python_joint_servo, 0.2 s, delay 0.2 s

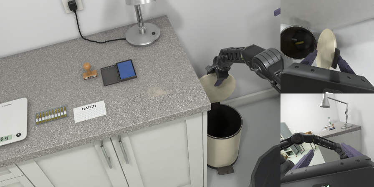R joints -29 -48 -71 132 21 62 77, 347 -292 983, 60 78 -18, 78 -62 -7, 110. L joints -34 89 -8 52 -17 27 85, 621 -217 590, 33 -24 -91, 56 -73 40, 78. Torso joints 436. Camera 142 944 1876, 45 -51 -73, -84 -53 -15
right.servo_j([-0.511, -0.845, -1.236, 2.309, 0.367, 1.074, 1.336])
right.gripper.move(0.110)
left.servo_j([-0.595, 1.550, -0.132, 0.912, -0.291, 0.465, 1.476])
left.gripper.move(0.078)
torso.move(0.436)

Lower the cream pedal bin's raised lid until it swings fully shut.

left.servo_j([-0.637, 1.351, -0.208, 1.358, -0.301, 0.221, 1.521])
